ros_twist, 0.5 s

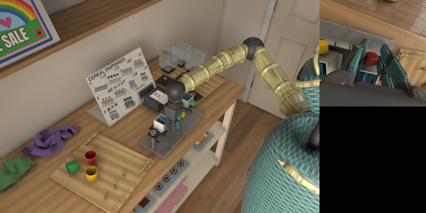R 623 -98 157, -1 0 -100, 1 100 0, 30. Base. Camera 94 795 1229, 42 -61 -67, -81 -59 3

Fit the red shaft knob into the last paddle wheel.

twist: {linear: {x: 0.002, y: 0.000, z: 0.001}, angular: {x: 0.00, y: 0.00, z: 0.00}}
gripper: {position: 0.000}
cmd_vel: {linear: {x: 0.000, y: 0.000}, angular: {z: 0.000}}
